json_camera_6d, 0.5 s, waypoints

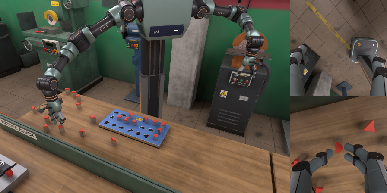R -468 138 1009, 0 85 53, -82 -30 48, 22, tips 0 -20 145, 12 19 146, -12 19 146. L 654 -129 1226, -1 85 53, -95 17 -28, 126, tips 0 75 145, 12 -74 147, -12 -74 147. Base. Camera 730, 0 -85 -53
{"right": {"position": [-0.468, 0.138, 1.009], "rotation": [-0.571, 0.433, -0.697, -0.821, -0.303, 0.484], "gripper": 0.022, "thumb": [0.000, -0.020, 0.145], "index": [0.012, 0.019, 0.146], "middle": [-0.012, 0.019, 0.146]}, "left": {"position": [0.654, -0.129, 1.226], "rotation": [0.325, 0.505, -0.800, -0.946, 0.169, -0.278], "gripper": 0.126, "thumb": [0.000, 0.075, 0.145], "index": [0.012, -0.074, 0.147], "middle": [-0.012, -0.074, 0.147]}, "base": [0.000, 0.000, 0.000]}

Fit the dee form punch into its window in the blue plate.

{"right": {"position": [-0.468, 0.166, 1.025], "rotation": [-0.571, 0.433, -0.698, -0.821, -0.304, 0.483], "gripper": 0.013, "thumb": [0.000, -0.015, 0.145], "index": [0.012, 0.013, 0.147], "middle": [-0.012, 0.013, 0.146]}, "left": {"position": [0.655, -0.128, 1.226], "rotation": [0.325, 0.504, -0.800, -0.946, 0.169, -0.278], "gripper": 0.126, "thumb": [0.000, 0.075, 0.145], "index": [0.012, -0.074, 0.147], "middle": [-0.012, -0.074, 0.147]}, "base": [0.000, 0.000, 0.000]}
